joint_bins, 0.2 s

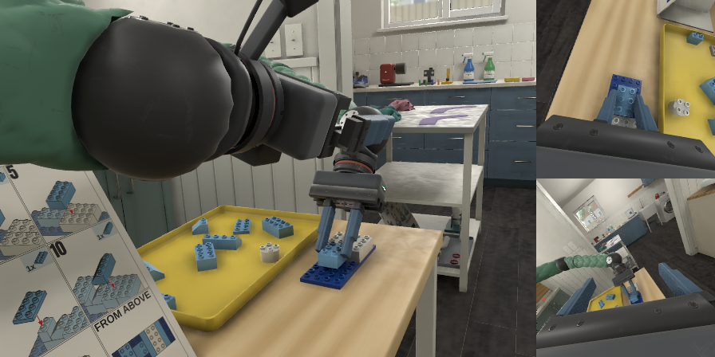R joints 83 68 -98 99 4 35 -87, 827 -321 275, 40 91 -12, 85 -41 -33, 110. L joints 73 23 -93 77 -64 57 -71, 820 -99 38, -24 -62 -75, -93 36 0, 30. Torso joints 722. Base. Camera 851 -747 314, -19 95 -24, 98 17 -7

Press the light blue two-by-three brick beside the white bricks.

128 128 128 128 128 128 128 255 127 128 128 127 128 128 127 0 128 128 128 128
